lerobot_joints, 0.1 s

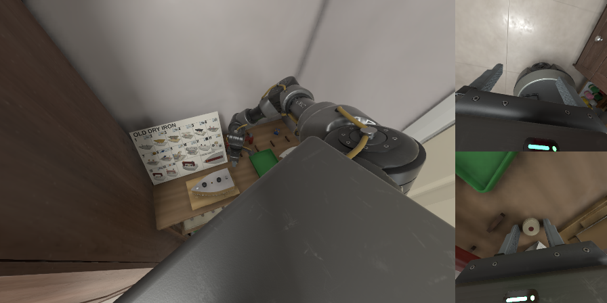R joints 65 43 -117 79 -43 -10 87, 453 -393 814, 0 0 -100, -63 78 0, 49. L joints 0 4 129 38 3 -41 118, -57 452 570, 0 0 -100, 93 -36 0, 110. Torso joints 923. Base. Head -40 55. Camera 106 -46 1608, 44 -37 -82, -64 -77 0
{"right_j1.pos": 64.8, "right_j2.pos": 43.2, "right_j3.pos": -116.6, "right_j4.pos": 79.1, "right_j5.pos": -43.5, "right_j6.pos": -10.2, "right_j7.pos": 87.0, "right_grip.pos": 44, "left_j1.pos": -0.1, "left_j2.pos": 3.5, "left_j3.pos": 128.7, "left_j4.pos": 38.2, "left_j5.pos": 2.7, "left_j6.pos": -41.1, "left_j7.pos": 118.2, "left_grip.pos": 100, "t1.pos": 922.6, "forward.pos": 0.0, "left.pos": 0.0, "turn_left.pos": 0.0, "pan.pos": -40.0, "tilt.pos": 55.0}

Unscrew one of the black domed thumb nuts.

{"right_j1.pos": 67.8, "right_j2.pos": 44.4, "right_j3.pos": -118.1, "right_j4.pos": 83.2, "right_j5.pos": -44.7, "right_j6.pos": -10.8, "right_j7.pos": 89.3, "right_grip.pos": 34, "left_j1.pos": -0.4, "left_j2.pos": 3.9, "left_j3.pos": 128.7, "left_j4.pos": 37.2, "left_j5.pos": 2.7, "left_j6.pos": -40.5, "left_j7.pos": 118.3, "left_grip.pos": 100, "t1.pos": 924.0, "forward.pos": 0.1, "left.pos": 0.0, "turn_left.pos": 0.0, "pan.pos": -39.9, "tilt.pos": 55.0}
